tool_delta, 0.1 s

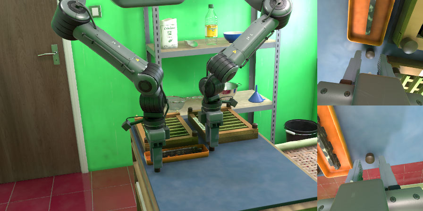R -37 544 1022, -1 100 0, 21 0 -98, 35. L 163 544 1156, 0 100 0, -20 0 98, 35. Base. Camera 594, -2 33 95, 100 5 0

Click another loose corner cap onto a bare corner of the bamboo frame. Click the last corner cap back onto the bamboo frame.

R501500517500500500500 L500501516500500500500 B500500500
